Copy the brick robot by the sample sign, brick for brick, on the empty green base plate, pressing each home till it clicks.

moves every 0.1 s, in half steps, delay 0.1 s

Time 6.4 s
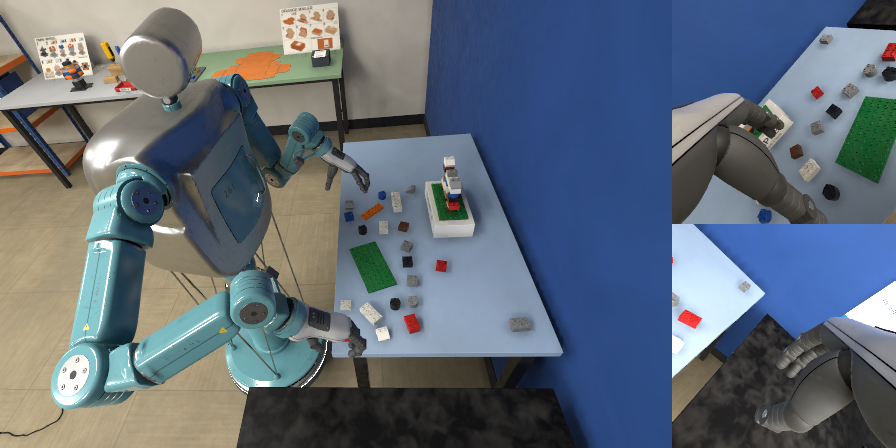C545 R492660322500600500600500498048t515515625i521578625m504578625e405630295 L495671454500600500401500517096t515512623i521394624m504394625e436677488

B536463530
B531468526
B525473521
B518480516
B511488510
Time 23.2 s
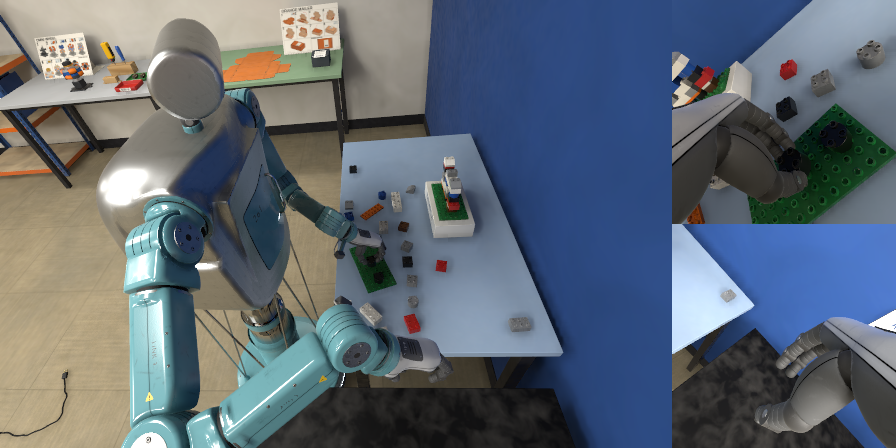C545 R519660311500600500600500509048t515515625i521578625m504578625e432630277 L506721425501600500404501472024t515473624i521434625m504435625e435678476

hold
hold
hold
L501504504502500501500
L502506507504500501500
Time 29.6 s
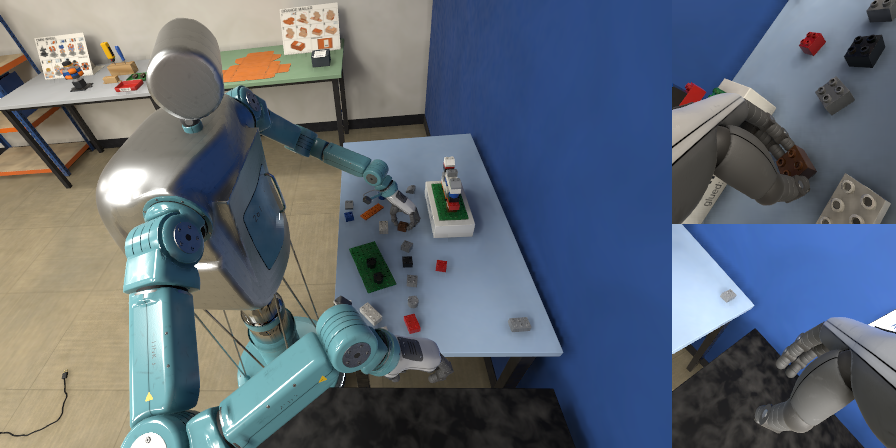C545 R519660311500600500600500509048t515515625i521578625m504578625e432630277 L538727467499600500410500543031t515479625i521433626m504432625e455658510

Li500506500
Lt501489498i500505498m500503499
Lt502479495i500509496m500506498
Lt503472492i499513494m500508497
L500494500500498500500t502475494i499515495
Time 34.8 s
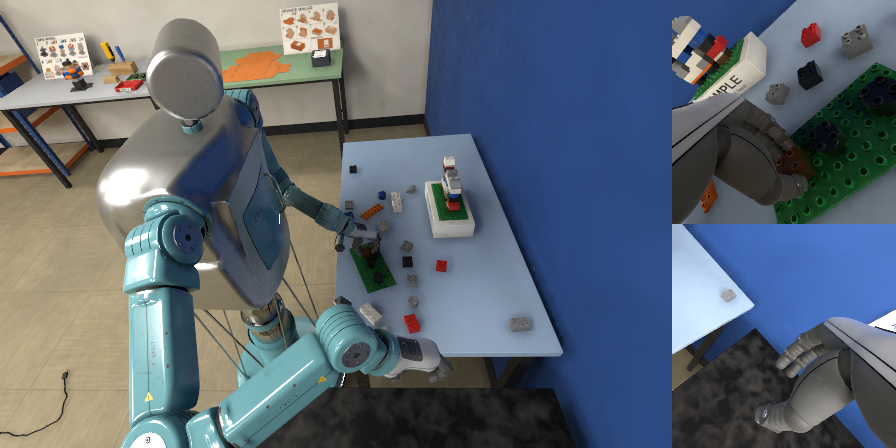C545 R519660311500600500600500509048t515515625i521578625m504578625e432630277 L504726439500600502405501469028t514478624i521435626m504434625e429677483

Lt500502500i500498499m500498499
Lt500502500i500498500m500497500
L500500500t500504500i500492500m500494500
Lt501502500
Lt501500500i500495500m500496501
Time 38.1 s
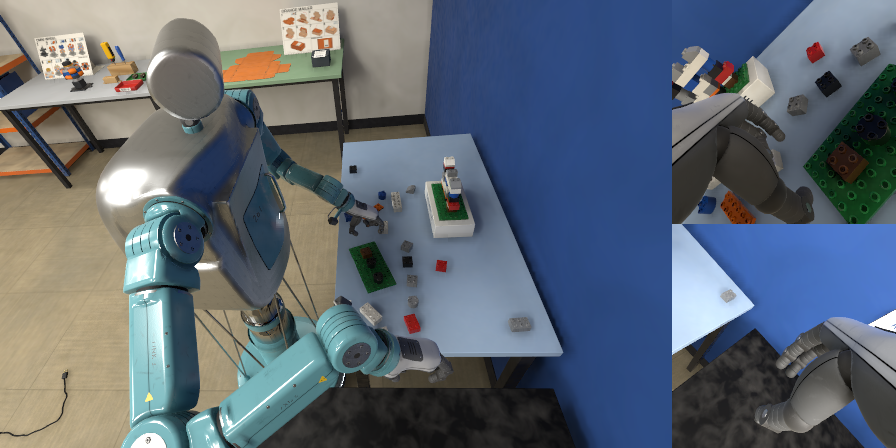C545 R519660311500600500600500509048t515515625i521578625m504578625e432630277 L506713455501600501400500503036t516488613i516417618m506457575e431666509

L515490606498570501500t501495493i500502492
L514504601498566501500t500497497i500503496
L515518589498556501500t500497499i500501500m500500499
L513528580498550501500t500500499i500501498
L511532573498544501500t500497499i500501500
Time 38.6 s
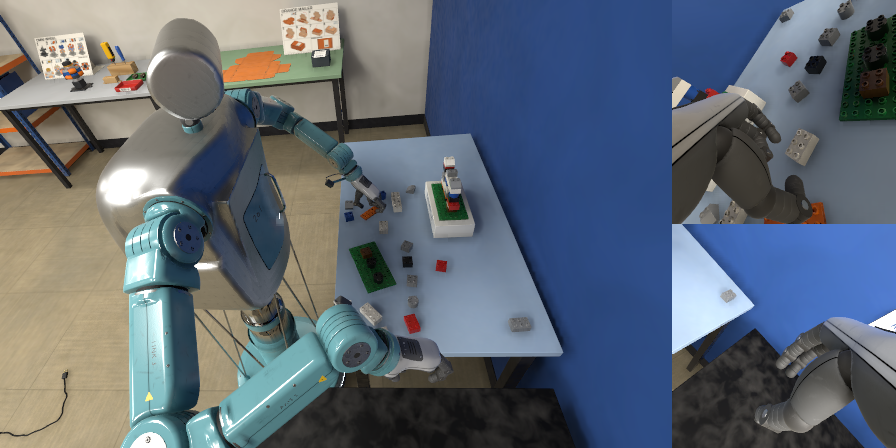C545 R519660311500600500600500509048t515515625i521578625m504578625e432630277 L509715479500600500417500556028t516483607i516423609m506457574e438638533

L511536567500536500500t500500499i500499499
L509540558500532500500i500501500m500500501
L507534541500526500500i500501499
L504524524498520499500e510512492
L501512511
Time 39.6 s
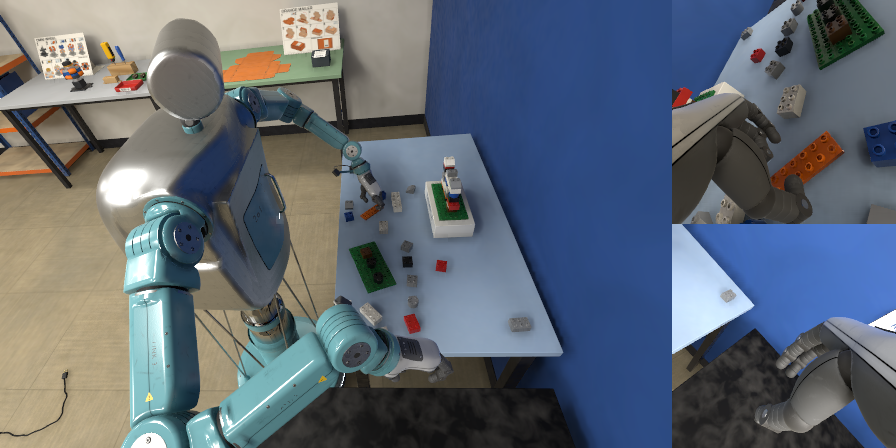C545 R519660311500600500600500509048t515515625i521578625m504578625e432630277 L511727493500600500436500577027t516483606i516424607m506457575e443637532

L500536500t500498500i500502500
L500532500m500500499
L498524499
Lt501496500i501505500
L500504500
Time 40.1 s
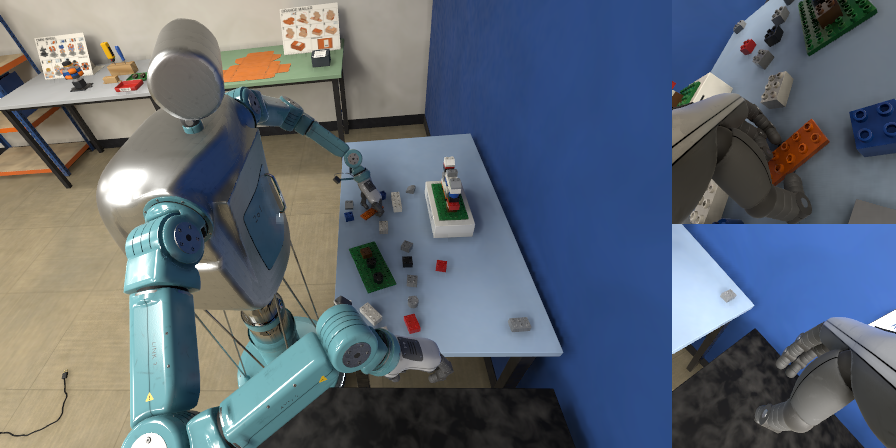C545 R519660311500600500600500509048t515515625i521578625m504578625e432630277 L511733493500600500436500577024t516480606i516426607m506457574e444642529

Li501505500
Lt500498500i500504501m500500501
Li500504501
Lt500497500i500504501
Lt500496500i500502500
Lt500496499i500504498m500500499
Lt501491497i502509496m500500497
Lt501487495i502514494
L500498500m500500497
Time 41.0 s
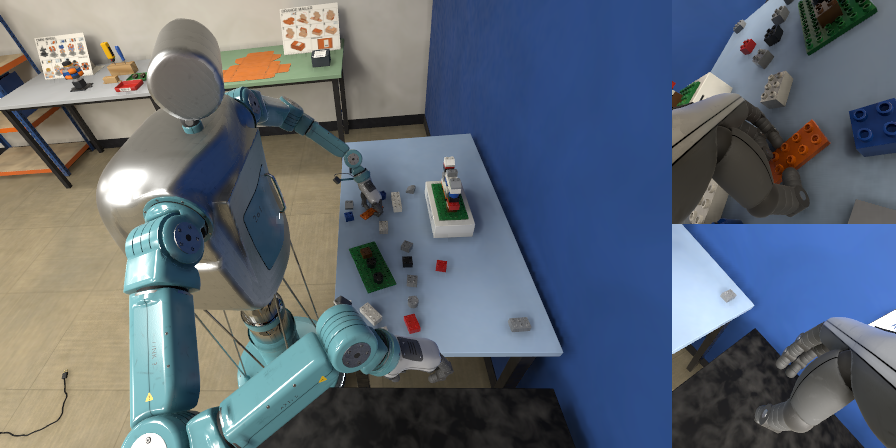C545 R519660311500600500600500509048t515515625i521578625m504578625e432630277 L511733493500600500436500577015t517475606i517433607m506457572e444642529

L500494500t502486495i503515494m500500497
L500486500i503515493m500500497
L500482500t501485494m500500497
L500480494500496500500
L500478484500492500500m500500497
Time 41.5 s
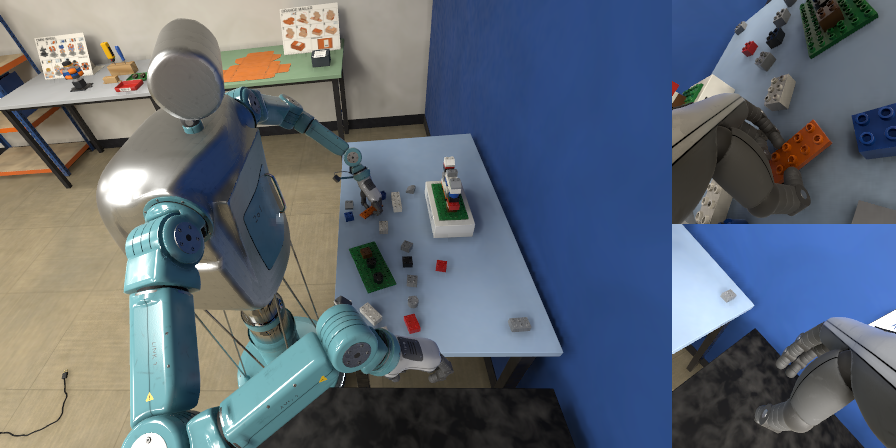C545 R519660311500600500600500509048t515515625i521578625m504578625e432630277 L511731493500600500435500576015t518475607i518434608m506457568e444640531

L499468465499484502500
L498456448499478502500m500500497
L495450434500474500500
L494454422500466500500m500499498
L495458414500460500500e475552477
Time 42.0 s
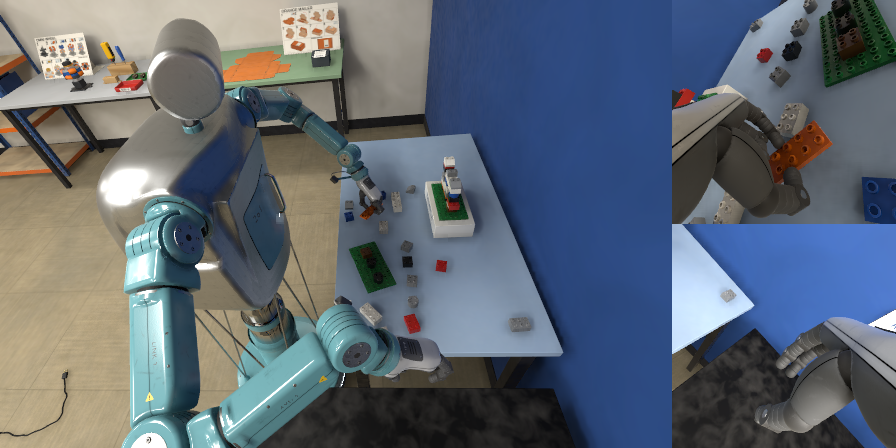C545 R519660311500600500600500509048t515515625i521578625m504578625e432630277 L510721480499600501423499564015t518475607i518434608m506457565e442637533

L497466406501456498500
L497480396501450498500
L496494385501444498500
L496498379500442500500
L494502376500444500500
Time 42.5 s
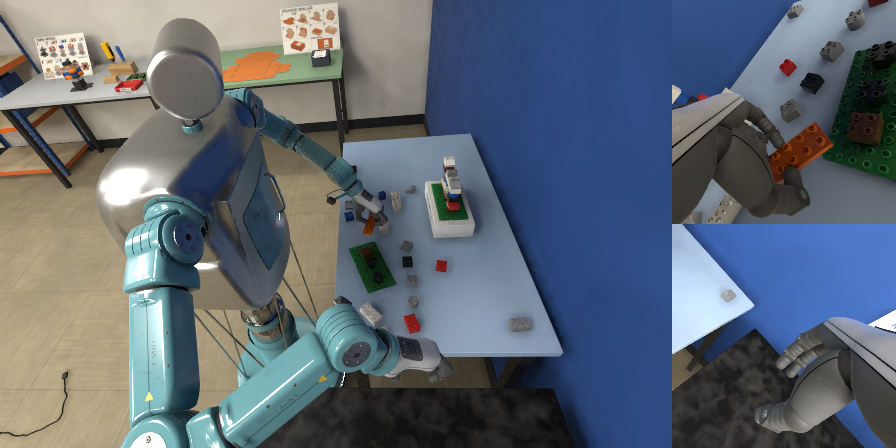C545 R519660311500600500600500509048t515515625i521578625m504578625e432630277 L509715453500600500403500525015t518475607i518434608m506456564e438663511

L492508376502444501500e506584342
L493520382502448499500e507560344
L494536393502454499500e504538358
L494542415501464498500
L495534449500480500500
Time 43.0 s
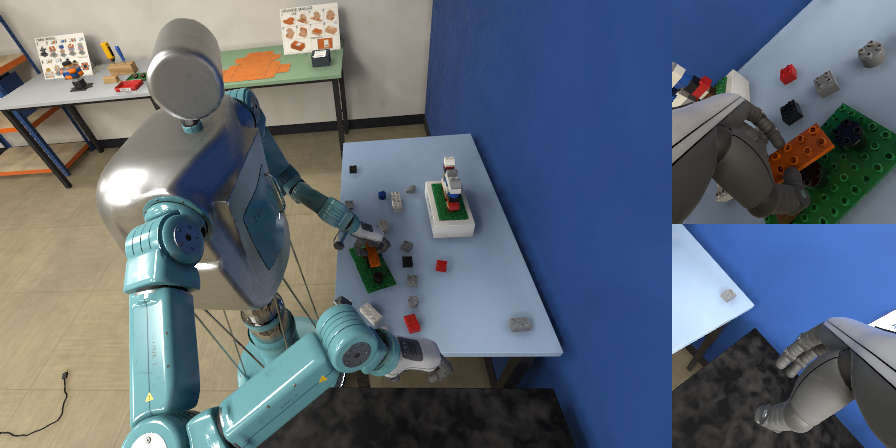C545 R519660311500600500600500509048t515515625i521578625m504578625e432630277 L507721422500600500403500476015t518475608i518434608m506456564e438678475

L496522476500492500500
hold
hold
L500500500500500500500
hold
hold
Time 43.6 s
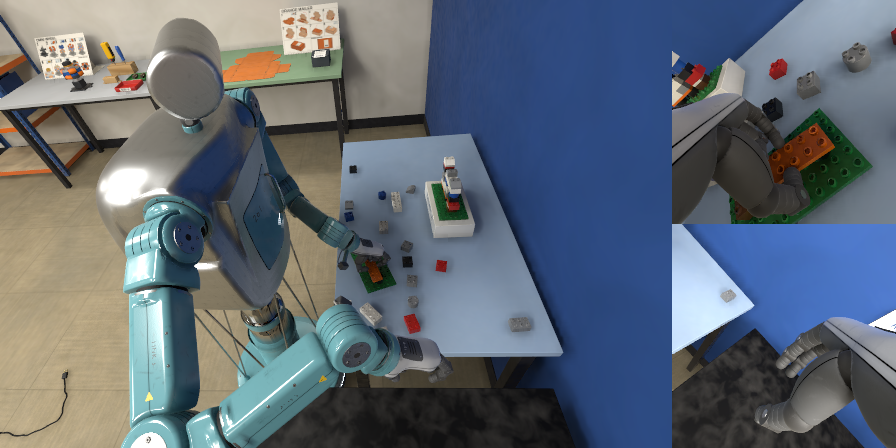C545 R519660311500600500600500509048t515515625i521578625m504578625e432630277 L507724419500600500404500472015t518475608i518434608m506456564e438678471

L505504504498498506500
L511506505497496512500
L511506507497496510500
L507506506
L503508505
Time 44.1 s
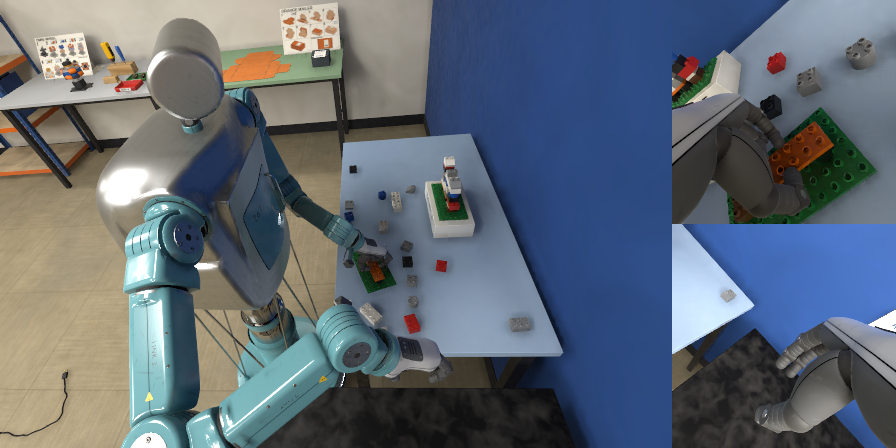C545 R519660311500600500600500509048t515515625i521578625m504578625e432630277 L508725420494600498405494470015t518475608i518434608m506456564e440678470

L503508505
L501510502
L499514502
L500518500
L499522502
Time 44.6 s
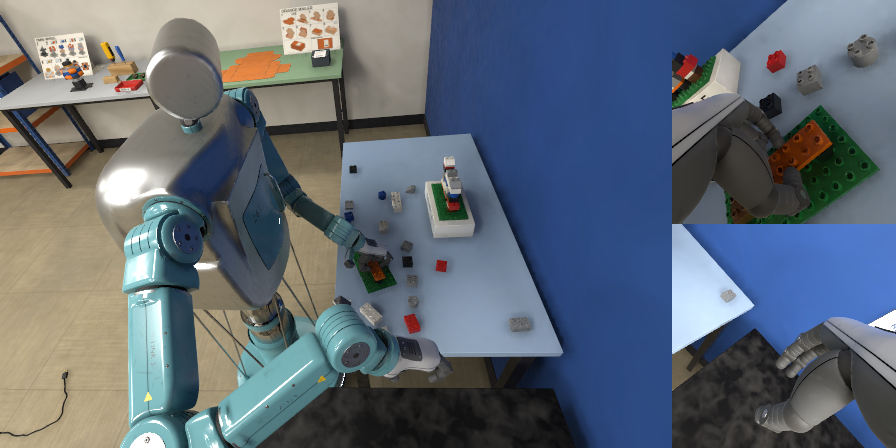C545 R519660311500600500600500509048t515515625i521578625m504578625e432630277 L509726420495600498405494470016t517475607i518433608m506456564e440678470

hold
hold
hold
L499508502t501492497i501509497m500500499
L499502502t500499500i500501500m500500499
Lt500501500i500499500m500500501
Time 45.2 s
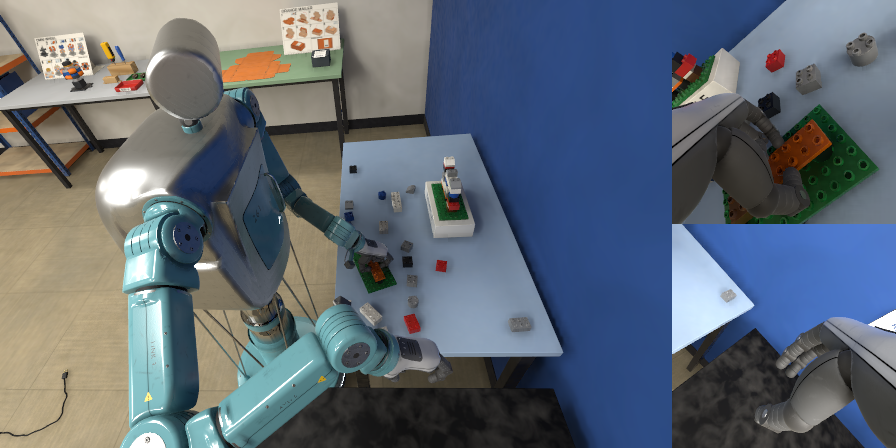C545 R519660311500600500600500509048t515515625i521578625m504578625e432630277 L509726420494600498405494470016t517475607i518433608m506456563e440678470

L498502501t500502500i500498500m500500501
Lt500503500i500497500
L500500500t500504500i500497500
Lt500502500
Lt499501500i499497500m500501504
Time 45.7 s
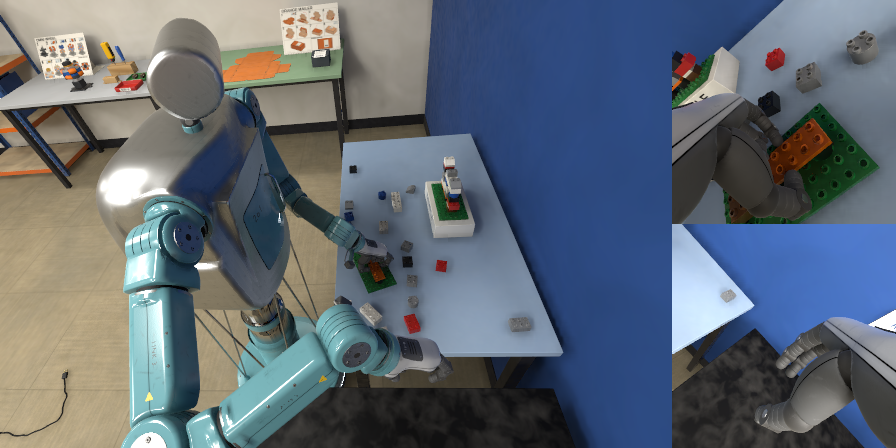C545 R519660311500600500600500509048t515515625i521578625m504578625e432630277 L509727420494600499405494470022t517479607i518429608m506456564e440678470

Lm500501507
Lm500501507
L500492500m500500506
L500482500t500497499i500503500m500500504
L500480500t501494499i500505500
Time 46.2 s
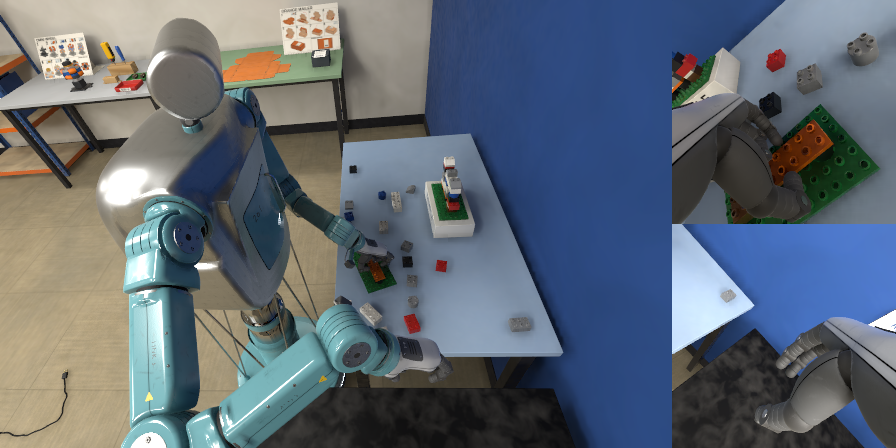C545 R519660311500600500600500509048t515515625i521578625m504578625e432630277 L509725420494600498405494470021t516479607i517428608m506457573e440678470

L500486500
Li501505500
Li500505500
L498502499i500505500
Lt500498500i500505500
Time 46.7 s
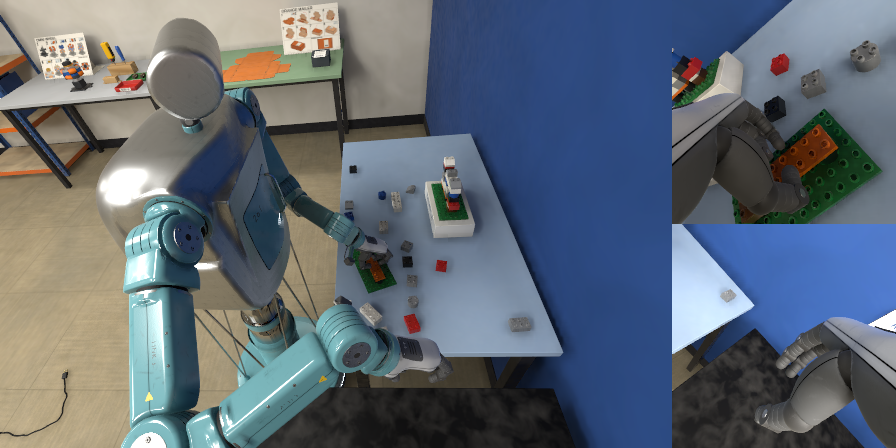C545 R519660311500600500600500509048t515515625i521578625m504578625e432630277 L509723420494600498405494470012t517473606i518436608m506457574e440678470

L499504498t500497500i500505500
Lt500496500i500505500
L498502499t501496500i501505500
L500502500t500496500
L500506500t500497500
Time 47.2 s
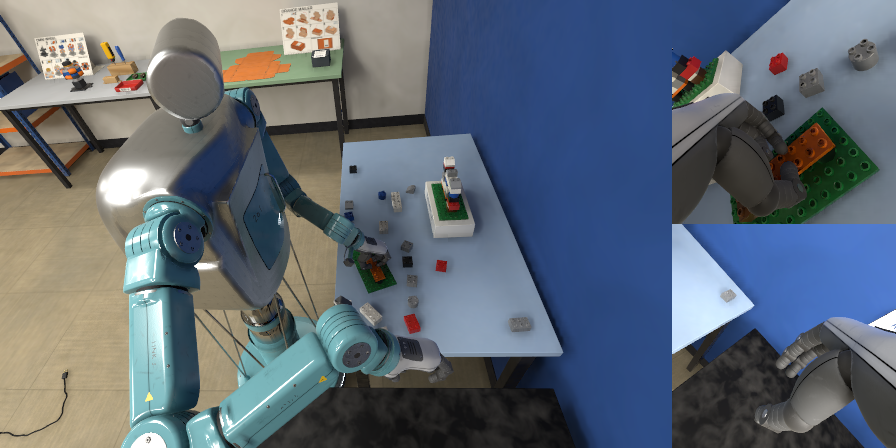C545 R519660311500600500600500509048t515515625i521578625m504578625e432630277 L508724420494600498405494470003t518468606i519442608m506457574e440678470

L500508500t500497500
L498514499t500497500
L498522499t500496500
L496526499t500501500
L494528500t501498499i500502501m500500499
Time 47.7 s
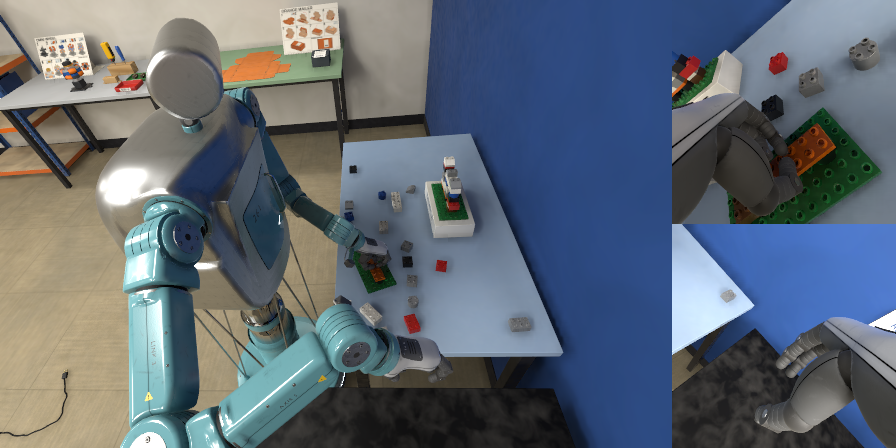C545 R519660311500600500600500509048t515515625i521578625m504578625e432630277 L509725420496600498405495469000t517464605i519445605m506457574e440678470

L494528500t501495497i501505499m500500497
Lt501492497i501507499
Lm500500497
Lm500500497
Li500503502m500500497
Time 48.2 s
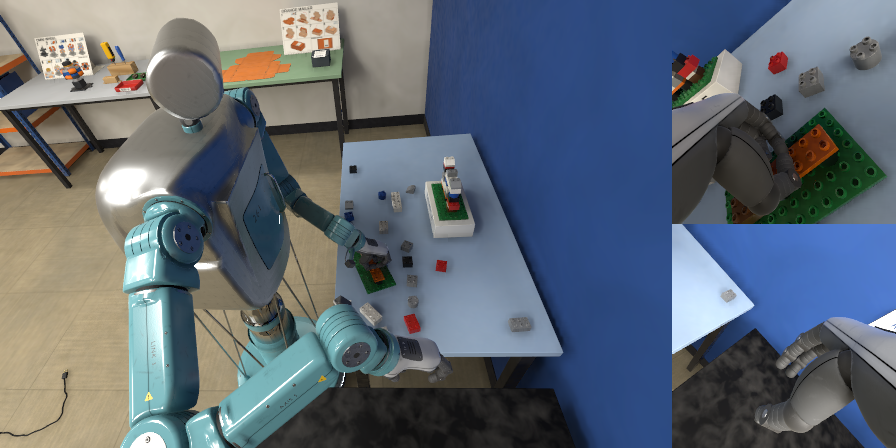C545 R519660311500600500600500509048t515515625i521578625m504578625e432630277 L509726420496600497405495469000t518461603i520449602m506457570e439678470

Rt500499500i500501500m500499500 Lt501497500m500500497
Rt500493501i499508502m500489495 Lm500500497
Rt500484501i497515501m501474480 Lm500500497
Rt500479500i495522499m502468461 L490522497t500496500m500500497
Rt500479498i495519497m502478457
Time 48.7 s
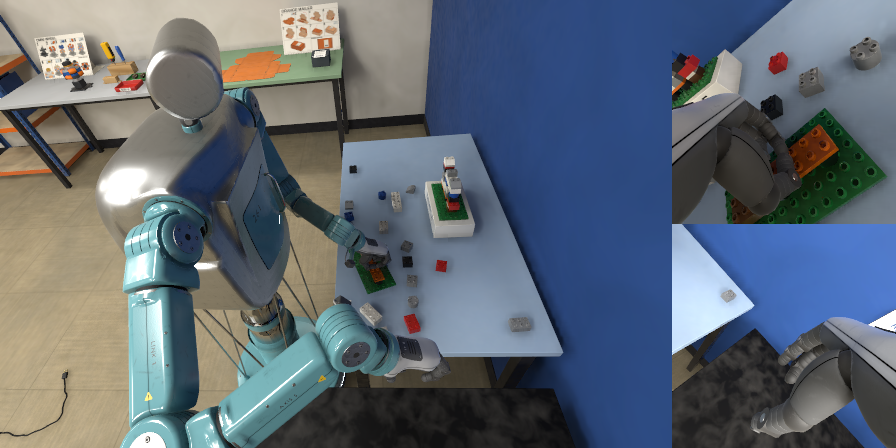C545 R519660311500600500600500509057t515501626i518593627m505553605e432630277 L510726420496600497405495469000t518461603i520449603m506457565e439678470

Ri497512497m501491470 Lm500499498
Rm500499488
Rm500499495 Lm500499499
Lm500499499
R501502502500498500500t500505501i500494501 L490516497t500497500i499502502
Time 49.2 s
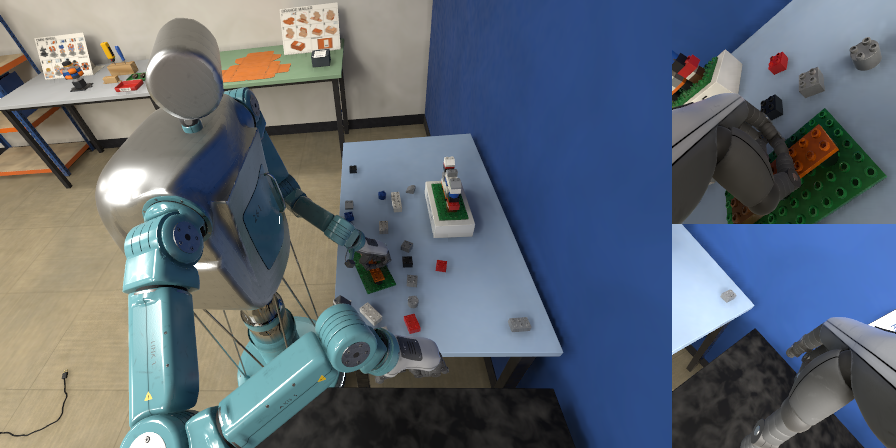C545 R519660311500600500600500509071t515488623i515604624m506543575e432630277 L509726420496600497405495469000t518460603i520449603m506455563e439678470

R497502510500494500500t500511501i500488501 L490502497t500498500e505500504
R488512530500486500500t500515501i500488501 L492494500t500500501i499499502m500500501
R476528558500472500500t500513497i500493499 L497488503t499508503i498489503m500500502
R464552586500458500500t500511492i500493491 L501470511502504501500t498518504i497479503m500501506
R456572602502450501500t501513483i500491485 L509444527500506500500t497520503i497477502m500501510
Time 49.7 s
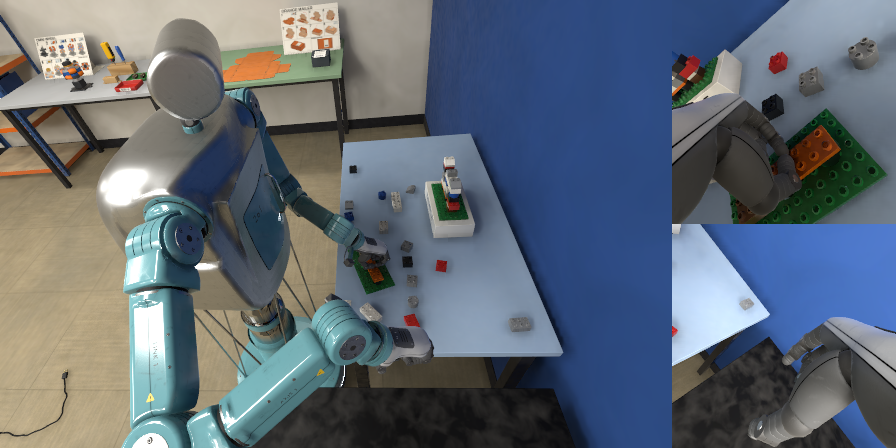C545 R515666322500600499596500528044t515506622i516588624m506543574e431633278 L508722421494600499405494471005t517467607i518439607m506455565e440678471

R453586612502446501500i501490483 L516424554500510500500t498516501i498483501
R452590615500444500500t500504491i500497492 L524412579501516498500t499509500i499491500m500500506
R452592615500444500500t499503496i500497495 L528408597501520498500t500505499
R450594615502444501500t500503499i500497499 L532406604501522498500e528468595
R450594615502444501500t500502499i500499498 L533406606502522499500e529458597
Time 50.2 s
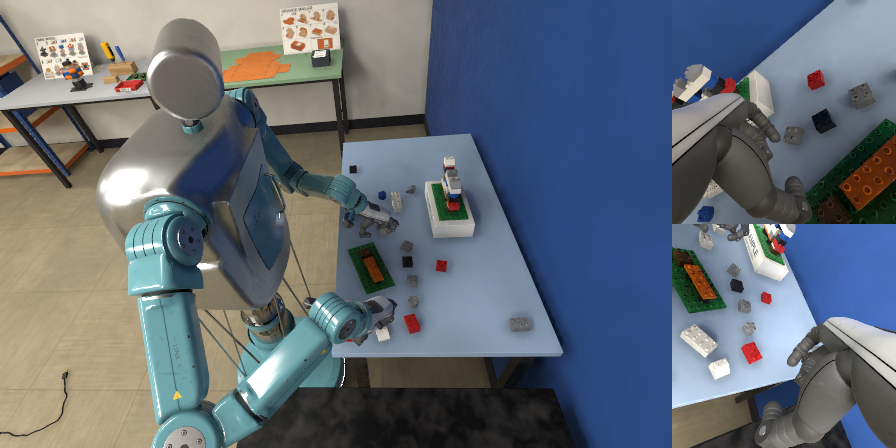C545 R502689352500600500570500571029t516517607i516577608m506543574e432648287 L515700442496600499401496485030t515484607i516422608m506456574e445673489

R452594615500444500500t500502500i500498499 L531406606502522499500
R452594613500444500500t500500499i500500499 L531406608501522498500
R451594613500444500500 L531406608501522498500
R454590608500446500500 L533408606501522498500
R460584595500452500500 L531412606499522498500
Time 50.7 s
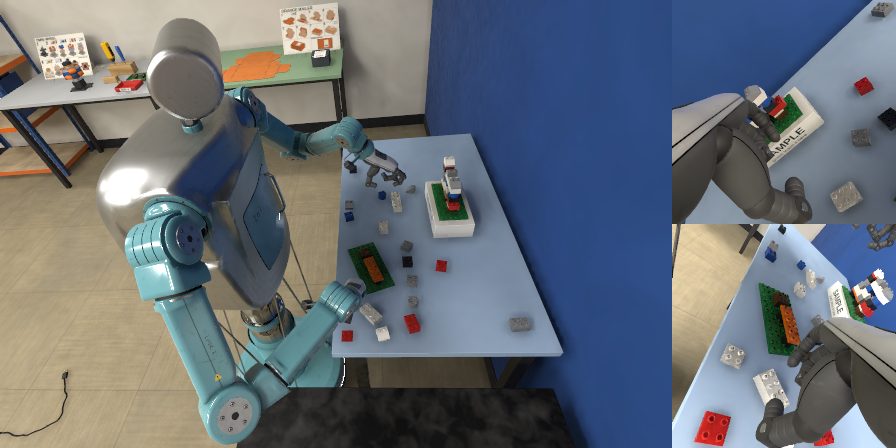C545 R490714382500600500527500596027t516518606i516577607m506543574e439663304 L523675470498600501400498505031t516485607i516421608m506456574e450659512

R470564571502464501500 L529420599499520498500
R480538542502480501500 L526434588498518499500
R491518518500492500500 L521454566500514500500
L512476541500508500500
L505492518500504500500
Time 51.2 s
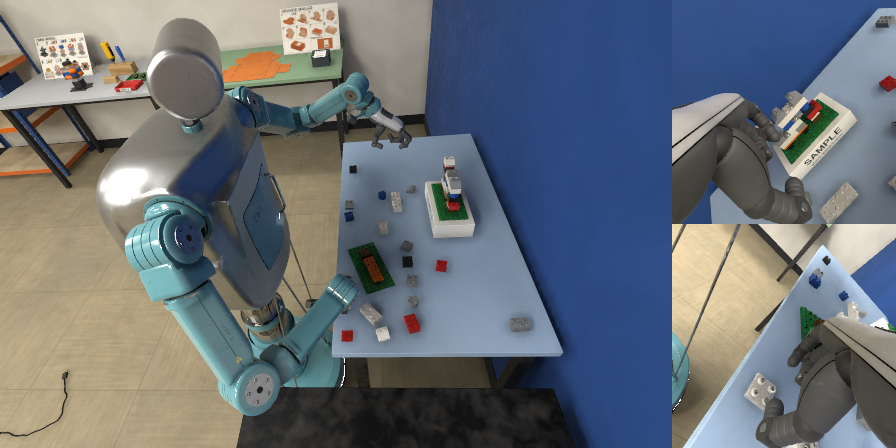C545 R485724392500600500509500600027t516518606i516577607m506543574e442667312 L529660490500600500402500520031t516485607i516421608m506456574e450647523

hold
R500500500
L500502500
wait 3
R501512502
R501526504500498500500
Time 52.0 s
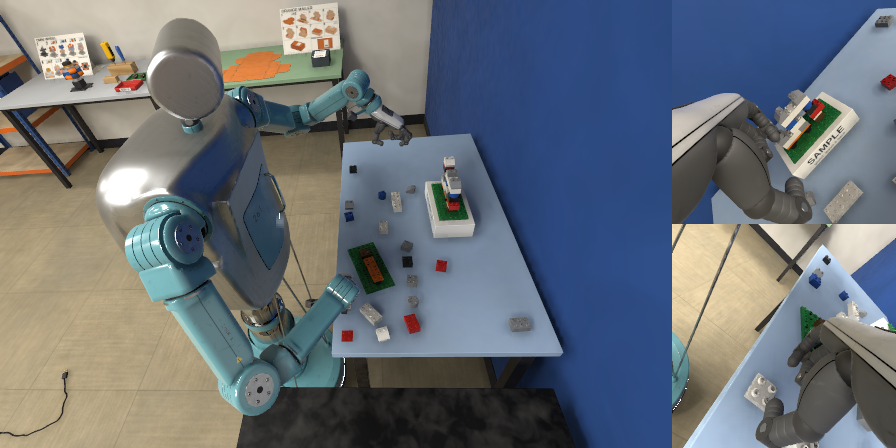C545 R485724392500600500509500600027t516518606i516577607m506543574e442667313 L530660491500600500402499520031t516485607i516421608m506456574e450647524

R499538502
R500540500t500502500i500498500
R498534499
R498524501
R500514500t501504500i501495500
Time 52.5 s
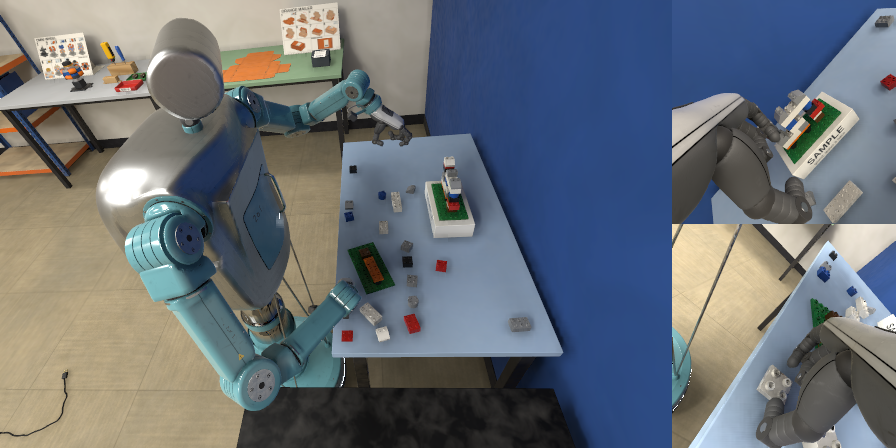C545 R485733393500600500508500600025t516519606i516575607m506543574e442668315 L530660490499600500402499520031t516485607i516421608m506456574e450647524

hold
Ri500496501 L500500500
Rt500502500i500496501
Ri500496501
Rt499497500i500496501
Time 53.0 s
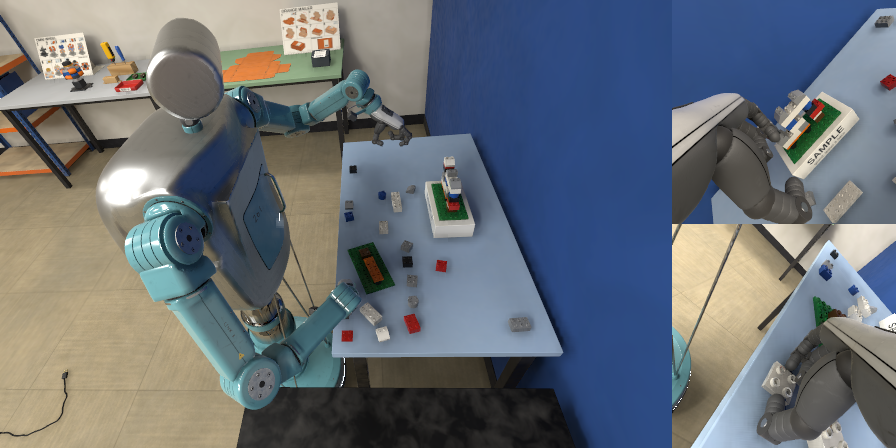C545 R485733393500600500508500600019t517523606i517569607m506543574e442669316 L529660491499600500402499520031t516485607i516421608m506456574e450647524

R499504498i501496501
Ri501496501
Ri500496501
Ri500496501
Rt501502500i500499500
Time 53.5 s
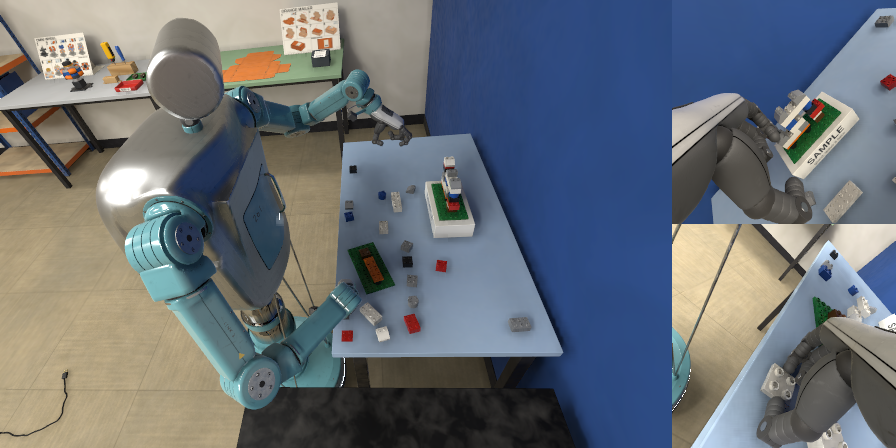C545 R485733393500600501508499600019t516519606i518563607m506543574e442669316 L529660491499600500402499520031t516485607i516421608m506456574e450647524

Rt501508498i501494497m500501498
Rt501513497i502490495m500500497
Rt501513497i502488494m500500497
Ri502486493m500500497e517490490
Rt500511496m500500497e537474479
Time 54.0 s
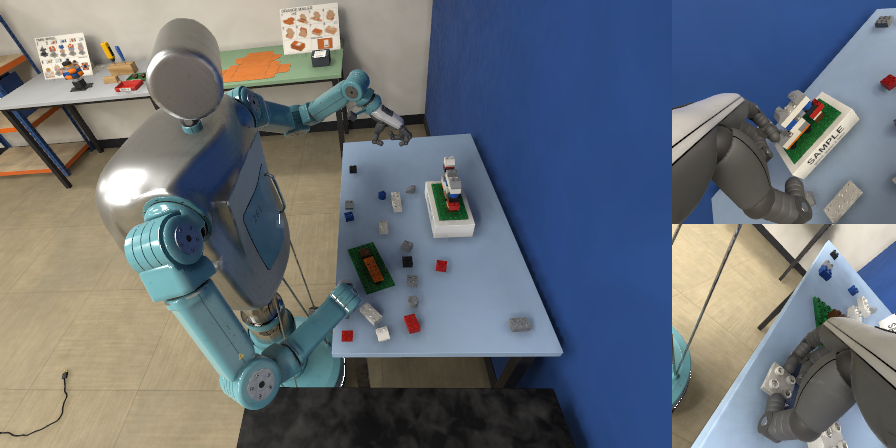C545 R485733393500600500508500600016t517523607i517565608m506543570e443668315 L529660490500600500402499520031t516485607i516421608m506456574e450647524

Rm500500497e550466476
Re551462479
Rm500500497e552462483
Re551460489
Re550460493
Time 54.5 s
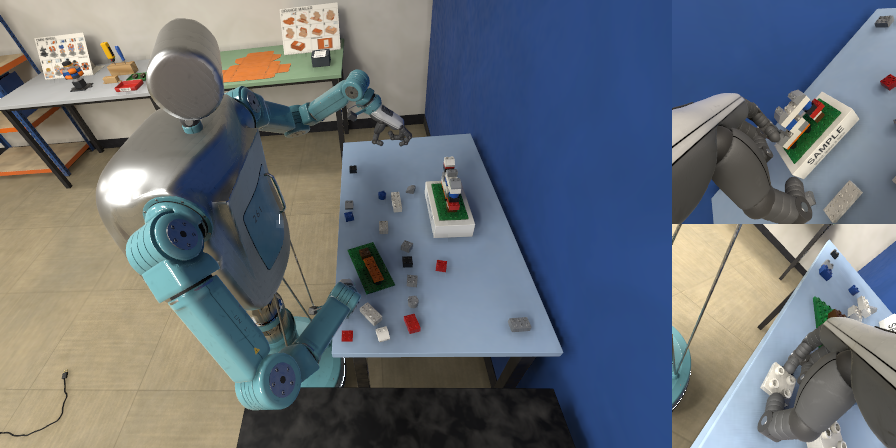C545 R485733393500600500508500600016t517523607i517565608m506543566e456658310 L529660490500600500402499520031t516485607i516421608m506456574e450647524

Rm500500497e550460499
Re549460503
Re548460507
Rm500501499e547460511
Re542462514
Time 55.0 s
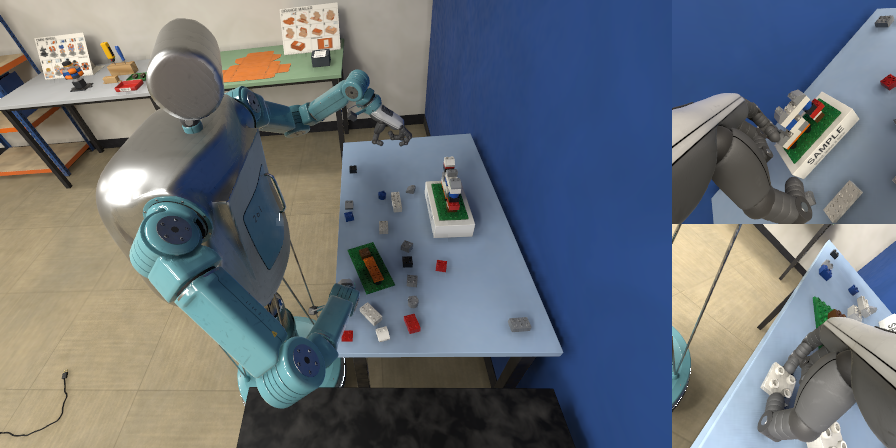C545 R485733393500600500508500600016t517523607i517565608m506544563e469647310 L529660490499600500402499520031t516485607i516421608m506456574e450647524

R499504498
R499500498e512488503
R499492498
R500484500
R502480507500504500500
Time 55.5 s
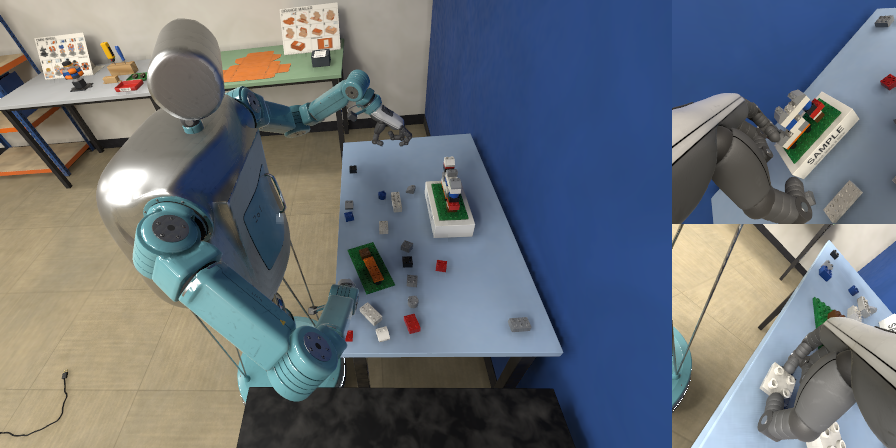C545 R485731393500600500509500600016t517523608i517565608m506544563e472643311 L529660490499600500402499520031t516485607i516421608m506456574e450647524

R505478514500510500500
R509462534500524500500t499511494i503485492m500501500
R516442554500540500500
R526440573500556500500
R531450583500564500500
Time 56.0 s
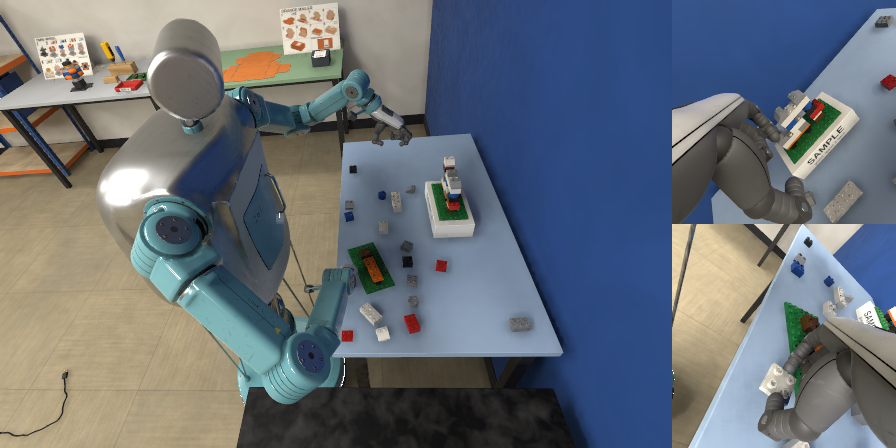C545 R488721404499600500535500594017t517524608i517565608m506545563e467651313 L529660490500600500402499520031t516485607i516421608m506456574e450647524

R534470590501568498500
R533486592501570498500e479562608
R531498593501570498500e486548621
R531504593501568498500e488532629
R529518585499562498500e481524630
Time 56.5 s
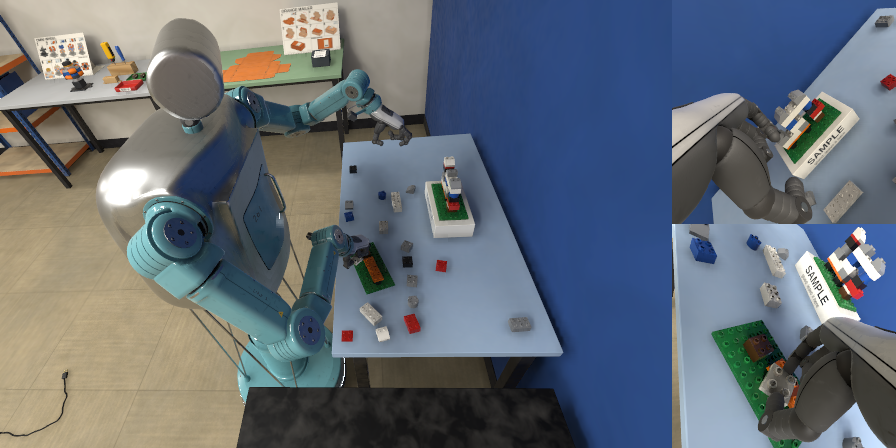C545 R497717427499600501583500556017t517524608i517565608m506545563e463665341 L529660491499600500402499520031t516485607i516421608m506456574e450647524

R524532573499552498500e482510618
R514534549501536498500e492498583
R507526527501520498500t498510494e500492546
R503514511
hold
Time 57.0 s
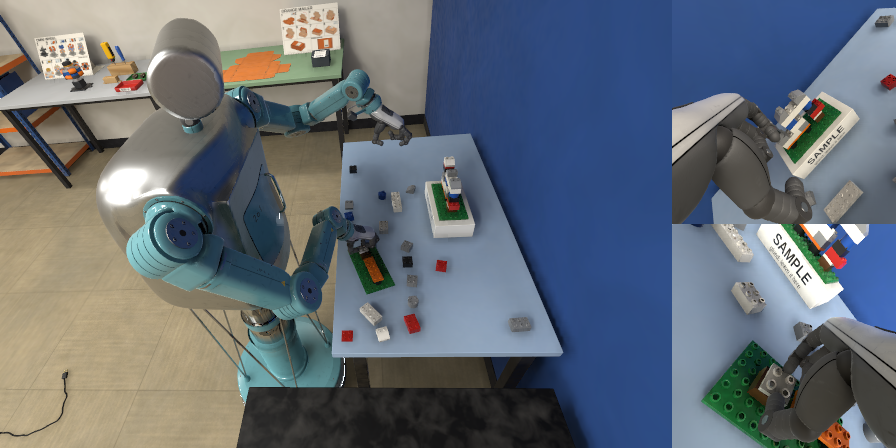C545 R501723438500600500596500529017t516524608i517565608m506545563e461665359 L529660491499600500402499520031t516485607i516421608m506456574e450647524

hold
hold
R500504500498504506500
R502506501497508510500e510488515
R506510502498506508500
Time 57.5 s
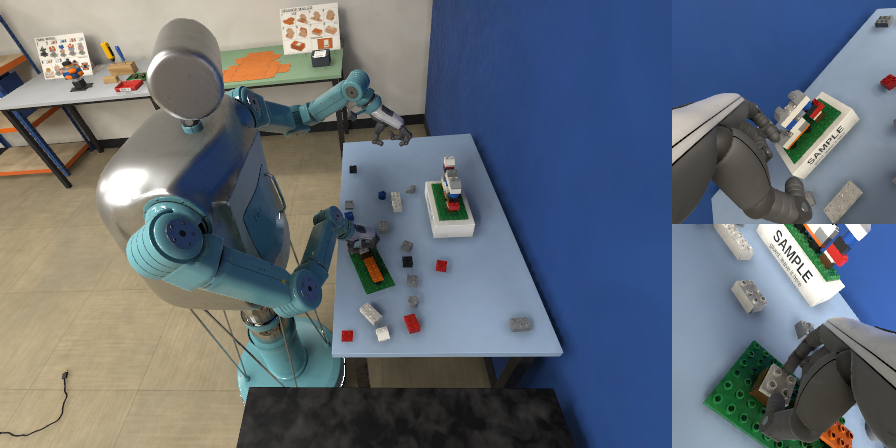C545 R501724438496600500596504527017t516524608i517565608m506545563e462664361 L529660490499600500402499520031t516485607i516421608m506456574e450647524

R508510500e515488506
R507510498
R505508495
R503512497
R501516498
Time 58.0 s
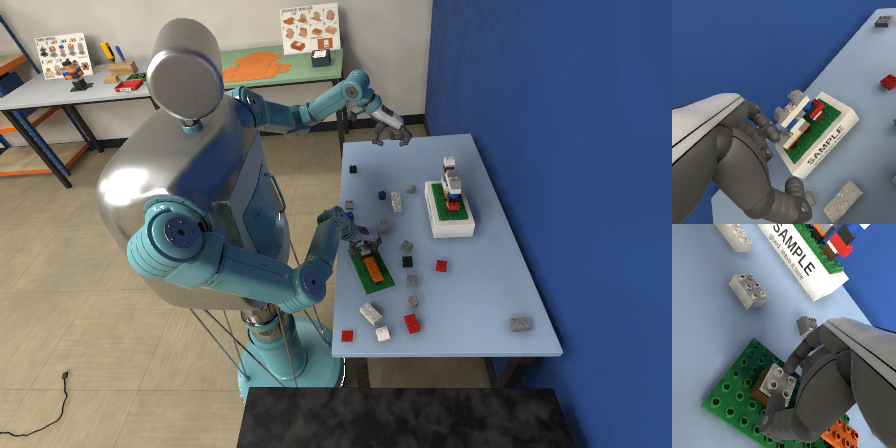C545 R502726438495600500596505526017t516524607i517565608m506545563e464662361 L529660490500600500402499520031t516485607i516421608m506456574e450647524

R501518498498500501500
R499520498
hold
Rt502511496i503485493
R501516498
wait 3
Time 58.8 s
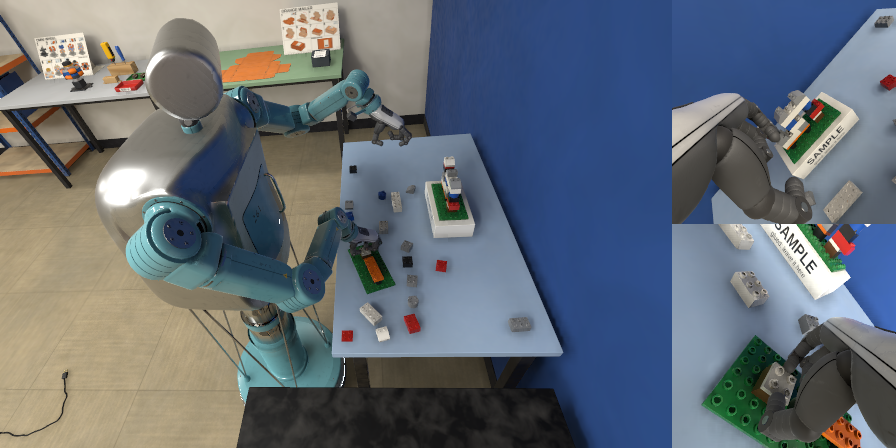C545 R502727438495600499596505526017t517524607i518566608m506545563e464662362 L529660490500600500402499520031t516485607i516421608m506456574e450647524

R499508498t501505498i501492497
R499502498t499500500i500499500
Rt500499500i500501500
Rt500498500i500502500
Rt500497500i500503500
R500500500t500496501i500503500
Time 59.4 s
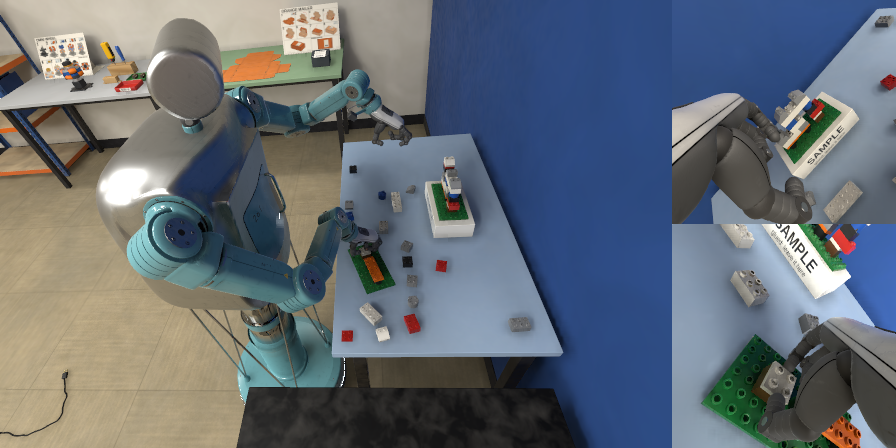C545 R502727438495600499596506526020t517522607i518568608m506545563e464663362 L529660491500600500402499520031t516485607i516421608m506456574e450647524

Rt499493500i499509499m500499504
Rt499496500i498507500m500498507
Rm500498507
R500498500t500499500i499503500m500499507
R500490500m500500505
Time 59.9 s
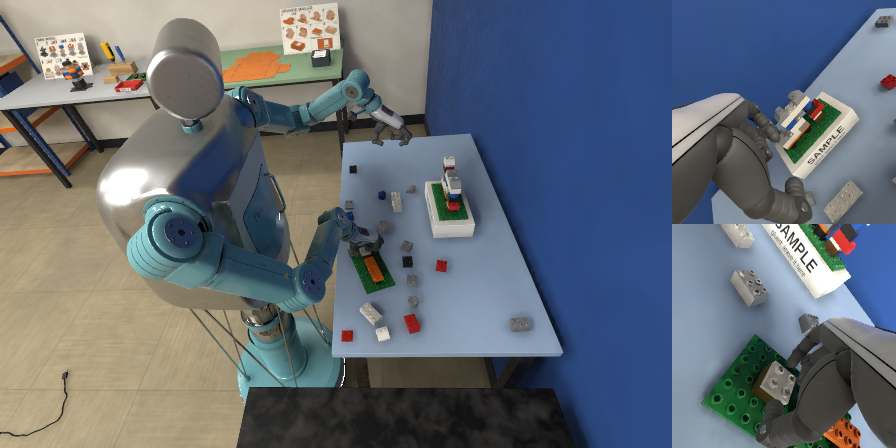C545 R502727438495600499596505526028t516517607i516576608m506543571e464663362 L529660491500600500402499520031t516485607i516421608m506456574e450647524

R500480500
R500472500
R500468500
R500468500
R499474502
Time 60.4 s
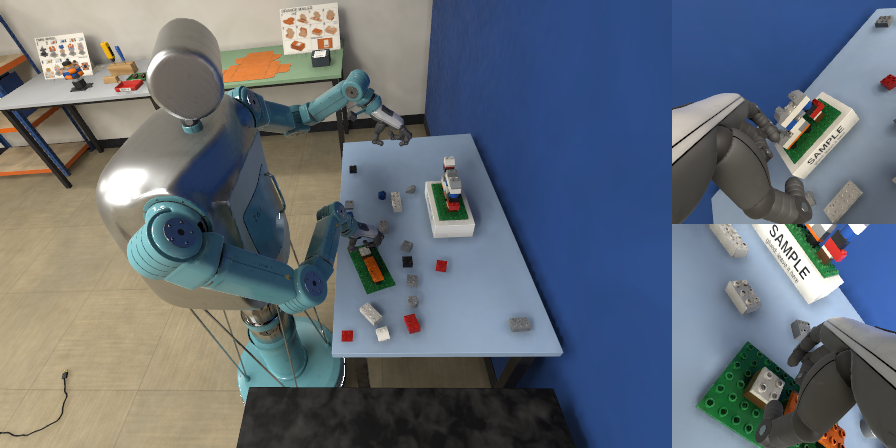C545 R502720438495600499596505526030t516516607i516578608m506543574e465662360 L529660491499600500402499520031t516485607i516421608m506456574e450647524

R500486500
hold
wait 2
Rt500500501i500501502m500500501
Rt501496508i500506510m499501512
Rt502487515i502517516m498511532
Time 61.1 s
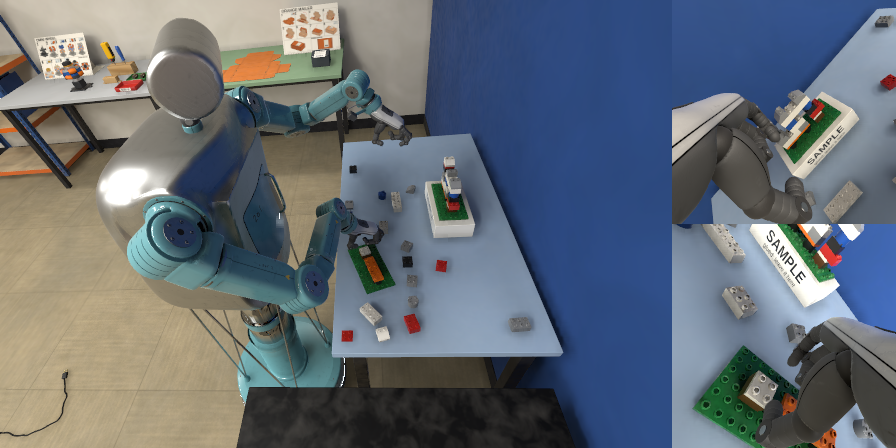C545 R502718438495600499596505526031t516515609i516580611m506543577e466661360 L529660491499600500402499520031t516485607i516421608m506456574e450647524

Rt498478515i503522514m498540547
Rt499478508i504517507m499559538
Rt499485502i504507502m500552519
Rt500493500i503504500m500525503
Rt499496499m500511499
